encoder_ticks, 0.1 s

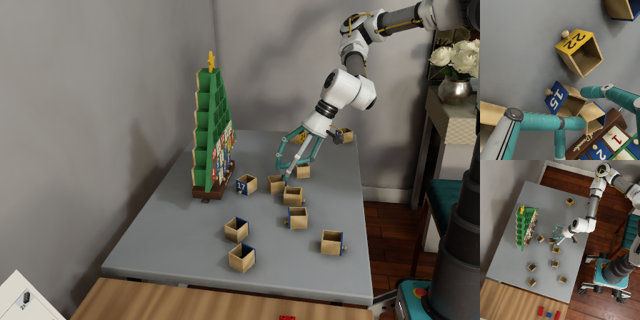R joints 70 46 -108 128 26 -68 82, 525 -70 53, 48 15 -87, 83 26 50, 57, tips 0 30 179, 33 19 200, -32 19 200. Torso joints 388. Camera 515 976 653, 12 -88 -47, -99 -12 -5
2844,2566,824,3502,2344,1273,2981,57,0,30,179,33,19,200,-32,19,200,388

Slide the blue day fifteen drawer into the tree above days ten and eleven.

2815,2558,816,3473,2311,1292,2981,57,0,29,180,33,19,200,-32,19,199,388
